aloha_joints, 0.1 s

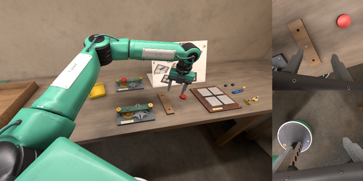R joints 19 129 13 105 -43 108 -159, 340 -450 1261, 0 0 -100, 0 -100 0, 110. L joints 103 16 -98 85 -77 88 -112, 611 8 956, -1 1 -100, 2 -100 -1, 62. Torso joints 534. Base. Head 24 41. Camera 131 33 1333, 68 31 -66, 41 -91 0
[1.801, 0.278, -1.710, 1.476, -1.337, 1.533, -1.947, 0.56, 0.326, 2.250, 0.228, 1.829, -0.747, 1.885, -2.781, 1.00, 0.534, 0.000, 0.000, 0.000, 0.421, 0.721]

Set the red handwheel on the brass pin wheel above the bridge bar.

[1.776, 0.156, -1.713, 1.260, -1.343, 1.541, -2.013, 0.59, 0.326, 2.251, 0.229, 1.828, -0.745, 1.886, -2.780, 1.00, 0.534, 0.000, 0.000, 0.000, 0.420, 0.721]
